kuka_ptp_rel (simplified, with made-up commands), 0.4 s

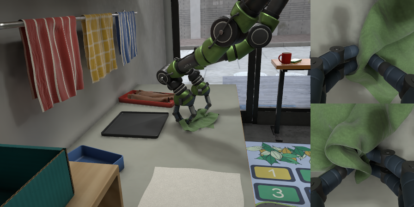R joints -14 22 53 4 -112 -7, 494 -92 20, 0 14 -99, 95 31 5, 12, tips 0 -16 146, 12 14 147, -12 13 147. L joints -18 36 28 15 -99 10, 533 25 19, 3 -14 -99, -100 5 -4, 12, tips 0 16 145, 12 -13 147, -12 -13 147. Torso joints 748. Base. Camera 161 1120 515, 40 -85 -33, -91 -40 -6

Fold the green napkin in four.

R: GRIP(0.0)
R: SET_thumb({thumb_x 0.0, thumb_y 6.5, thumb_z 0.3})
R: SET_index({index_x 0.0, index_y -5.7, index_z 0.4})
R: SET_middle({middle_x 0.0, middle_y -6.0, middle_z 0.2})
L: GRIP(0.0)
L: SET_thumb({thumb_x 0.0, thumb_y -4.5, thumb_z 0.0})
L: SET_index({index_x 0.0, index_y 5.4, index_z 0.1})
L: SET_middle({middle_x 0.0, middle_y 5.3, middle_z 0.1})
